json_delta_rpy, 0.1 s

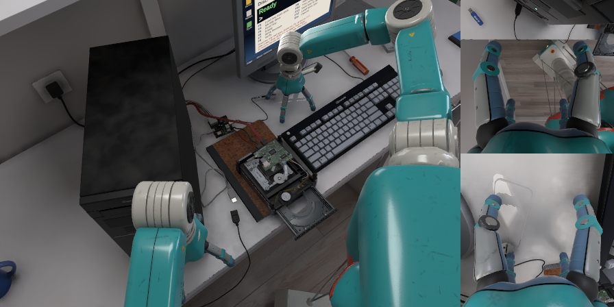R 266 -634 21, -6 1 -100, 26 97 -1, 126, tips 0 -73 123, 73 0 123, 0 73 123, -74 0 123. L 416 -46 275, 0 0 -100, 0 -100 0, 126, tips 0 73 123, 73 0 123, 0 -73 123, -73 0 123. Camera 269 138 937, 14 -52 -84, -99 -16 -7

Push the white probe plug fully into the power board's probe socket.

{"right": {"position": {"x": -2.4, "y": -0.3, "z": 0.8}, "ring": {"ring_x": 1.1, "ring_y": 0.0, "ring_z": -0.7}}}
